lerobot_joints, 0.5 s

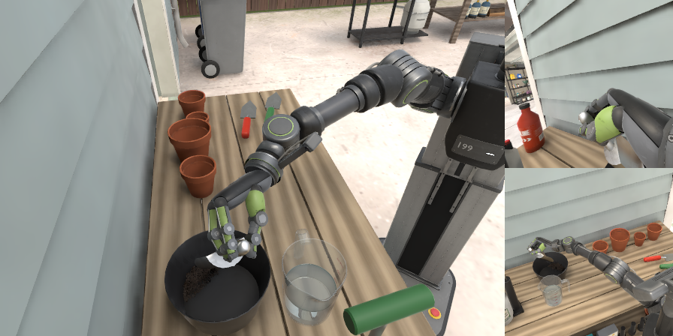R joints 123 7 -27 47 99 -31 -31, 767 -268 1165, 62 58 -53, 77 -58 27, 13, tips 16 34 113, 25 64 113, 7 63 114, -11 61 112, -28 61 99. Torso joints 770. Camera 986 -88 1558, -62 -44 -65, -57 82 -2
{"j1.pos": 123.3, "j2.pos": 7.3, "j3.pos": -26.7, "j4.pos": 46.9, "j5.pos": 98.7, "j6.pos": -30.9, "j7.pos": -31.0, "grip.pos": 16, "thumb_x.pos": 15.8, "thumb_y.pos": 34.4, "thumb_z.pos": 112.9, "index_x.pos": 24.8, "index_y.pos": 64.2, "index_z.pos": 112.9, "middle_x.pos": 6.9, "middle_y.pos": 63.2, "middle_z.pos": 114.4, "ring_x.pos": -10.7, "ring_y.pos": 61.0, "ring_z.pos": 111.9, "little_x.pos": -27.8, "little_y.pos": 60.6, "little_z.pos": 99.3, "t1.pos": 770.2}

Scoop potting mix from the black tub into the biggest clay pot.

{"j1.pos": 116.4, "j2.pos": 17.2, "j3.pos": -22.5, "j4.pos": 43.3, "j5.pos": 105.5, "j6.pos": -39.6, "j7.pos": -35.2, "grip.pos": 0, "thumb_x.pos": 19.2, "thumb_y.pos": 66.4, "thumb_z.pos": 97.7, "index_x.pos": 23.2, "index_y.pos": 48.2, "index_z.pos": 108.0, "middle_x.pos": 5.5, "middle_y.pos": 56.0, "middle_z.pos": 111.2, "ring_x.pos": -11.0, "ring_y.pos": 52.0, "ring_z.pos": 108.9, "little_x.pos": -27.8, "little_y.pos": 60.4, "little_z.pos": 99.4, "t1.pos": 769.5}
